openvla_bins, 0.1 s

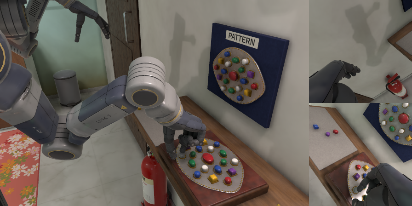R 59 116 562, -1 90 43, 75 -28 60, 7, tips 15 30 124, 16 61 124, 6 43 74, -10 40 66, -22 39 60. L -244 -257 911, 3 88 47, -93 20 -31, 96, tips 15 12 123, 21 -106 124, 4 -106 125, -13 -107 122, -28 -104 102. Base. Camera 424, -4 -88 -47

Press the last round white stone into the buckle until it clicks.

128 131 130 128 128 128 24 128 128 128 128 128 128 128 128 128 128 128 128 128 128 128 128 128 128 128 128 128 255 128 128 128 128 128 128 128 128 128 128 128 128 128 128 128 128 128 128
